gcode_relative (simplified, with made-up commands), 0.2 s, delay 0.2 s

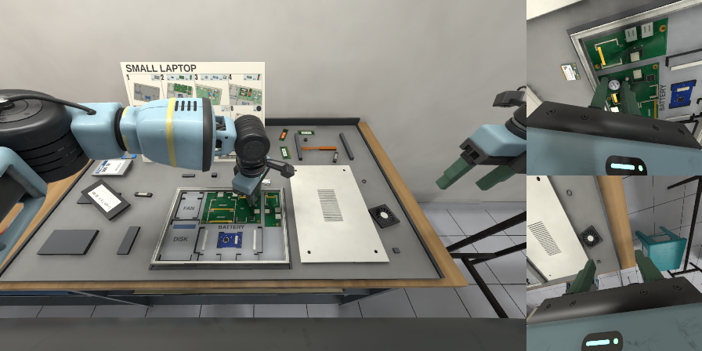R 429 -404 183, -1 -1 -100, -3 -100 1, 70. L 495 26 33, 0 0 -100, -89 45 0, 23. Base. Head 0 50. Camera 202 0 474, 64 0 -77, 0 -100 0

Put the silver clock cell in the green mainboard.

T2 G91 G1 X-0.1 Y0.1 Z3.9
